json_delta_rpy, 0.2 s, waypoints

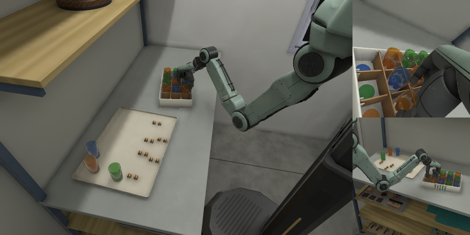R 664 -91 107, 3 -1 -100, 100 -2 3, 40, tips 19 14 148, 20 94 150, 8 52 88, -13 49 77. Base. Camera -2 673 817, 50 -52 -69, -72 -70 1

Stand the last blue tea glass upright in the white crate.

{"arm": {"position": {"x": 0.7, "y": 51.0, "z": 7.9}, "rotation": {"roll": 0.4, "pitch": 0.3, "yaw": 3.0}, "grip": 0.32, "thumb": {"thumb_x": 0.3, "thumb_y": 2.5, "thumb_z": 0.0}, "index": {"index_x": -0.8, "index_y": 0.0, "index_z": 0.0}, "middle": {"middle_x": 0.0, "middle_y": -0.3, "middle_z": 1.5}, "ring": {"ring_x": 0.0, "ring_y": -0.2, "ring_z": 2.0}}, "base": {"forward": -0.1, "left": 0.0, "turn_left": 0.0}}
